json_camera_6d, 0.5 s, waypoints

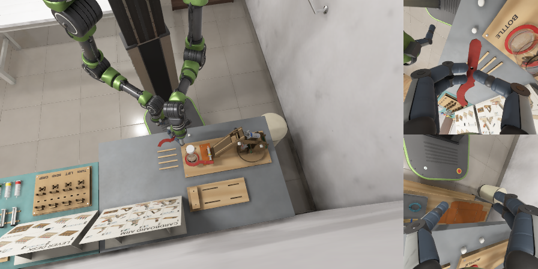R -200 -102 1401, 39 2 92, 70 -65 -28, 84, tips 0 -51 146, 12 50 147, -12 50 147. L -145 18 1221, -28 32 90, 59 80 -10, 8, tips 0 12 129, 12 -13 130, -12 -12 130. Base. Camera 2096, -1 -37 -93
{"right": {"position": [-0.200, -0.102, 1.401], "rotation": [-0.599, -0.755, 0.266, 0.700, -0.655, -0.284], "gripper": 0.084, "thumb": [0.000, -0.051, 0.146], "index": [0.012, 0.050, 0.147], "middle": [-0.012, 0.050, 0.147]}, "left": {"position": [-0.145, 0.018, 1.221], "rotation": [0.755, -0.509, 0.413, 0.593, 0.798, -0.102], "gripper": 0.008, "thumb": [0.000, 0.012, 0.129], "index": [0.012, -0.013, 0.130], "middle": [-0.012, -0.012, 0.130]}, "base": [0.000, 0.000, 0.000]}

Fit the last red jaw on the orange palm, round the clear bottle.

{"right": {"position": [-0.200, -0.102, 1.401], "rotation": [-0.601, -0.754, 0.266, 0.704, -0.657, -0.269], "gripper": 0.084, "thumb": [0.000, -0.052, 0.145], "index": [0.012, 0.050, 0.147], "middle": [-0.012, 0.050, 0.147]}, "left": {"position": [-0.041, 0.004, 1.253], "rotation": [0.905, -0.397, 0.153, 0.424, 0.871, -0.248], "gripper": 0.000, "thumb": [0.000, 0.007, 0.126], "index": [0.012, -0.010, 0.130], "middle": [-0.012, -0.008, 0.129]}, "base": [0.000, 0.000, 0.000]}
